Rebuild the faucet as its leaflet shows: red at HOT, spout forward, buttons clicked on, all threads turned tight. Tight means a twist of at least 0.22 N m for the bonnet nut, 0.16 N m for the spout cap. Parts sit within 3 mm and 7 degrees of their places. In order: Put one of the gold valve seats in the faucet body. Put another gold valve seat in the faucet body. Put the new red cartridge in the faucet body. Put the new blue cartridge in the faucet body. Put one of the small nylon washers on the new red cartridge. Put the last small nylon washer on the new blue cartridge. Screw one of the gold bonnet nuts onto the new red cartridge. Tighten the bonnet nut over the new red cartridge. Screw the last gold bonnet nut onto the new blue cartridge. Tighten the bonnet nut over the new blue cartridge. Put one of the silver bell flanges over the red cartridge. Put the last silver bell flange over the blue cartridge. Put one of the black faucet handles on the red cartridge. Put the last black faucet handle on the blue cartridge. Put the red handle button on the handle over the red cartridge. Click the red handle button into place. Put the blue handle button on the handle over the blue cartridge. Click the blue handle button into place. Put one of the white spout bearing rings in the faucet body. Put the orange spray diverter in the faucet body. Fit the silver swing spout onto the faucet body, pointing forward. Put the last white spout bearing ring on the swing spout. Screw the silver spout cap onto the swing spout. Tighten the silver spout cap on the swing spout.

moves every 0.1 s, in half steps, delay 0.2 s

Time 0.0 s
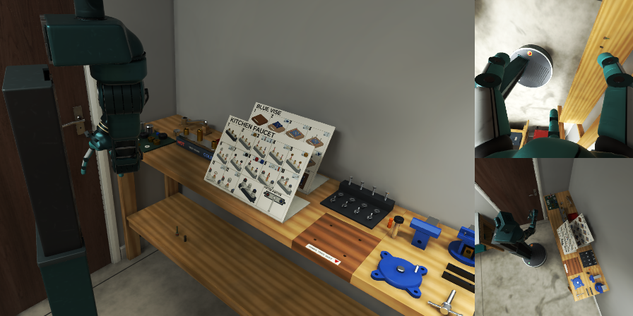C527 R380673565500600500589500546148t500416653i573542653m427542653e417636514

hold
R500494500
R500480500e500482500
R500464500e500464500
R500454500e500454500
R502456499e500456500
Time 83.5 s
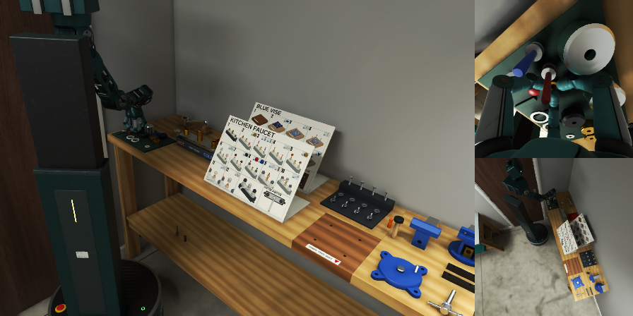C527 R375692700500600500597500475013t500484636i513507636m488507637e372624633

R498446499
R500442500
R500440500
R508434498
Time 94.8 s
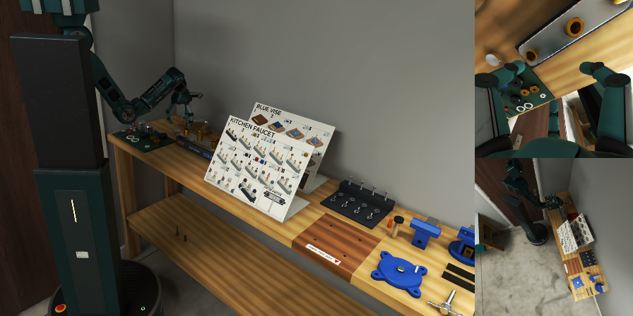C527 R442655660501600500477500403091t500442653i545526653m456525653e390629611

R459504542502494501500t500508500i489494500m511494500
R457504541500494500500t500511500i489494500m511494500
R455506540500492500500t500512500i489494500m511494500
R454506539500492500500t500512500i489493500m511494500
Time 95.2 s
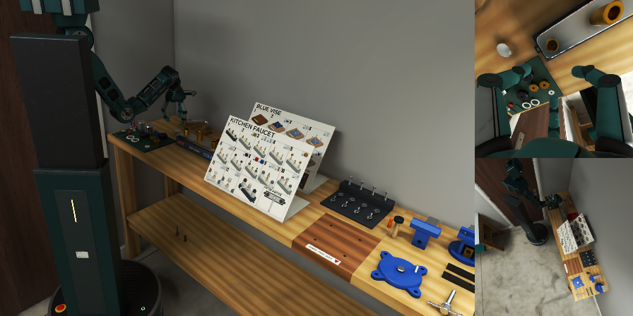C527 R433656669500600500482500402066t500451653i533519653m468518653e386630614

R453506536500494500500t500513500i489493500m511494500
R453506536500494500500t500513499i494497499m505497499
R452508534502492501500t500513499i494497499m505497499
R451508533502492501500t500512500
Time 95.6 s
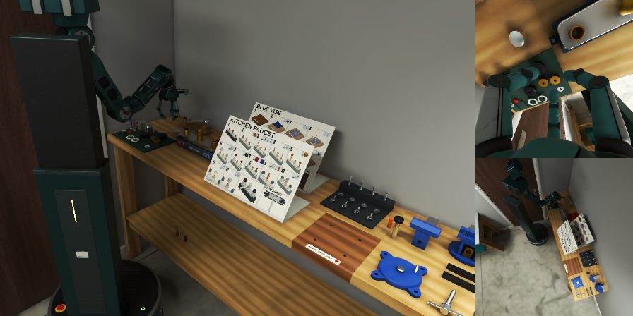C527 R423657677501600500487500401036t500467653i521512653m481511653e382630616

R449508531500492500500t500501499i494497498m505497498
R447508530500494500500t500501500i499499500m501499500
R448508529500494500500t500501500i501500500m499501500
R447508528502492501500t500505499i498499499m502499499
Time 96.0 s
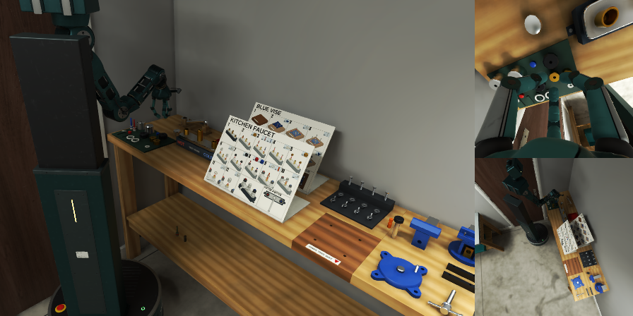C527 R413659684500600500493500400022t500477652i515509652m485509651e378631618

R446510525502492501500t500501501i500500501m499500501
R447512523500494500500t500499500i500500501
R447510523500494500500t500503499i497498499m503498499
R446510525499492502500t500502500i501500500m500500501
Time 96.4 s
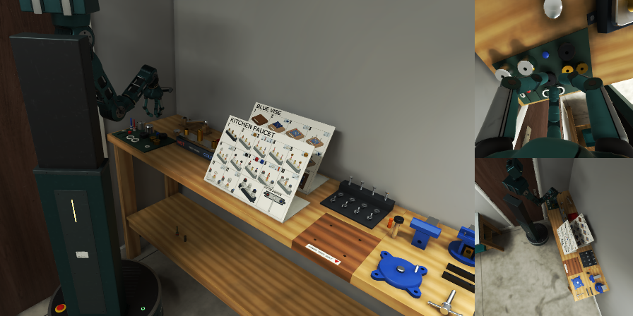C527 R401661690500600500498500400020t500480652i515509652m485509652e373631619

R446512525499492502500t500503500i497498499m503498499
R448512526502494501500t500504498i494497497m506497497
R448512526502494501500t500500501i501501500m498501500
R448512529500494500500t500499501i503502501
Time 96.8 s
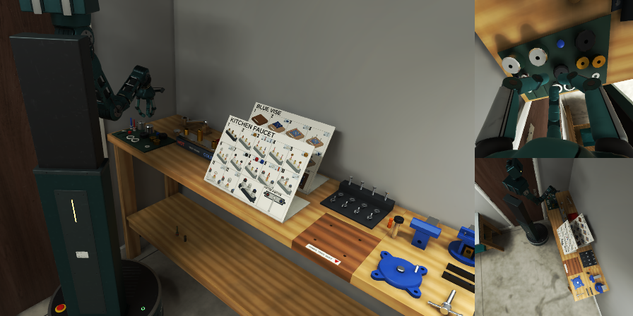C527 R390663695500600499503499400017t500482652i514508652m486508652e369631621

R449512531500494500500
R451512533500496500500m498501501
R453514532500496500500
R458514532502494501500
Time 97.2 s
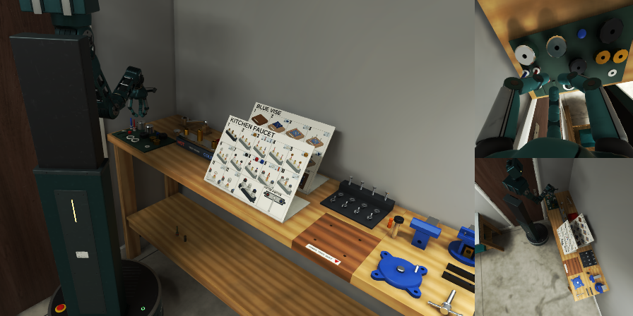C527 R379666701500600499507499400019t500482652i515509652m484509652e366630624

R470520524
R482522513
R492514505
hold
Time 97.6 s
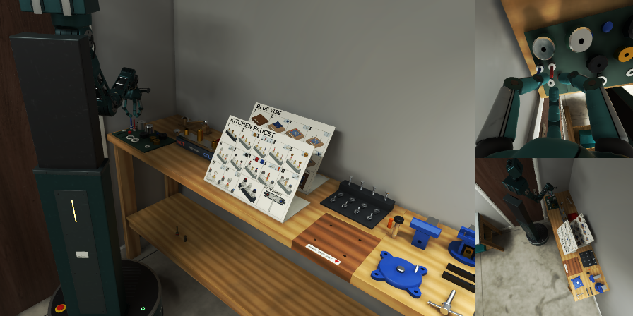C527 R372670707500600500510500401020t500482653i515509652m484509652e364629626

hold
R502508501
R501516503
R501522503
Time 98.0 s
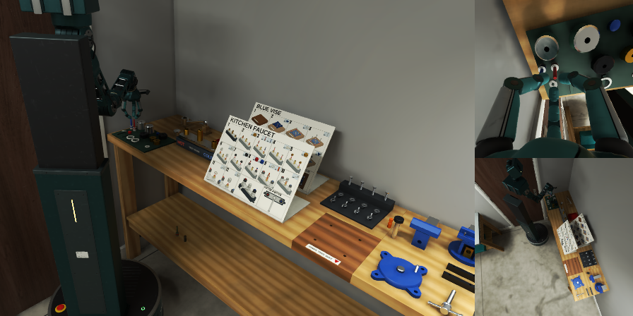C527 R371671707500600500510500401020t500482653i515509652m484509652e364629626

R499524502
R500520500
R500514500
hold
